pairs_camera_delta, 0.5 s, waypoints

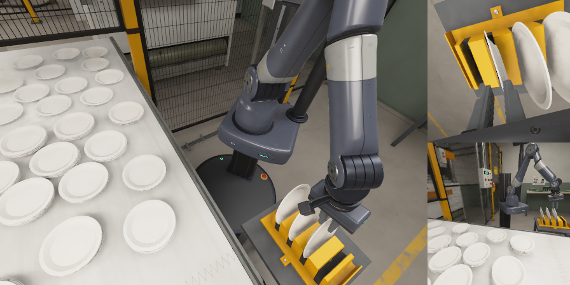R 294 209 520, 17 71 68, -54 -51 67, 16. Camera 1438, 8 -65 -75

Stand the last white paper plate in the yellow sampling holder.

position x=-38 y=-15 z=-17 rotation rx=-4.5 ry=+3.3 rz=+5.9
